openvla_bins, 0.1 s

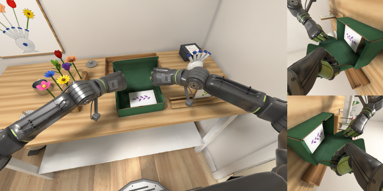R 62 -87 648, -14 -28 95, -99 13 -11, 0, tips 16 29 123, 23 42 122, 6 43 121, -10 41 62, -21 40 55. L -120 -65 623, -15 -30 94, -99 13 -12, 0, tips 16 -29 123, 21 -42 122, 5 -41 122, -10 -41 61, -21 -40 54. Base. Camera 1385, 0 -64 -77

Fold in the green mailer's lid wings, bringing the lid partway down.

127 131 128 131 129 129 0 128 129 127 128 128 128 128 128 128 128 128 128 128 128 128 130 130 128 130 127 128 0 128 128 128 128 128 128 128 128 128 128 127 127 128 128 127 128 128 128
